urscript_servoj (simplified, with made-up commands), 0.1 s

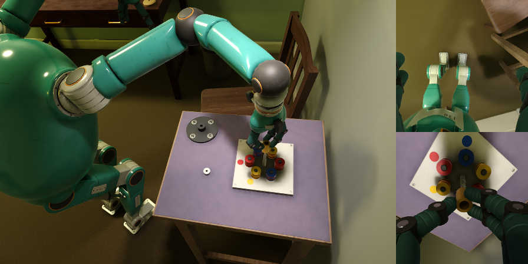R joints 128 54 94 88 78 95 89, 269 -680 133, 2 -1 -100, 91 -41 2, 9, tips 0 -14 145, 12 11 146, -12 13 146. L joints 143 33 -75 87 -66 96 -3, 433 -77 208, 0 0 -100, 0 -100 0, 126, tips 0 75 145, 12 -74 147, -12 -74 147. Torso joints 336. Base. Camera -117 -849 768, 41 43 -80, 59 -79 -13
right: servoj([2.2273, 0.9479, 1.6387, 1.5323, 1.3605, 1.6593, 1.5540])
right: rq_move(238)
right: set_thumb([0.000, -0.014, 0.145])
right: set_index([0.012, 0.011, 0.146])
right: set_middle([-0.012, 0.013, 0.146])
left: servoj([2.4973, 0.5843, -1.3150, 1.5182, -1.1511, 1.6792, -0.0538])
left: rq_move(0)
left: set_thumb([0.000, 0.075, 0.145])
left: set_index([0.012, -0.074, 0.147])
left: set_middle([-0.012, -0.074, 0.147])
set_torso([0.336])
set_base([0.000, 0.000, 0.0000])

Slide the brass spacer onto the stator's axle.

right: servoj([2.2251, 0.9486, 1.6602, 1.5507, 1.3829, 1.6433, 1.5408])
right: rq_move(255)
right: set_thumb([0.000, -0.006, 0.142])
right: set_index([0.012, 0.005, 0.144])
right: set_middle([-0.012, 0.006, 0.143])
left: servoj([2.4970, 0.5838, -1.3153, 1.5170, -1.1513, 1.6793, -0.0547])
set_base([0.000, 0.000, 0.0002])
